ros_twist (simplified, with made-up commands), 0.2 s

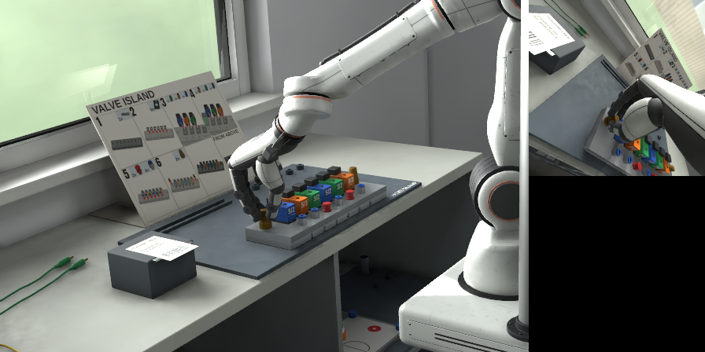R 506 146 76, 6 -21 -98, 100 3 6, 8, tips 20 50 176, 34 76 178, 9 81 179, -15 61 80, -31 59 72. Base. Camera -564 1422 656, 61 -74 -29, -78 -62 -8

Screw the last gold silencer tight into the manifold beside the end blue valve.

twist: {linear: {x: 0.004, y: 0.004, z: 0.000}, angular: {x: -0.01, y: -0.21, z: -0.92}}
gripper: {position: 0.000}
thumb: {thumb_x: 0.000, thumb_y: 0.000, thumb_z: 0.000}
index: {index_x: 0.000, index_y: 0.000, index_z: 0.000}
middle: {middle_x: 0.000, middle_y: 0.000, middle_z: 0.000}
ring: {ring_x: 0.000, ring_y: 0.000, ring_z: 0.000}
little: {little_x: 0.000, little_y: 0.000, little_z: 0.000}
cmd_vel: {linear: {x: 0.000, y: 0.000}, angular: {z: 0.00}}
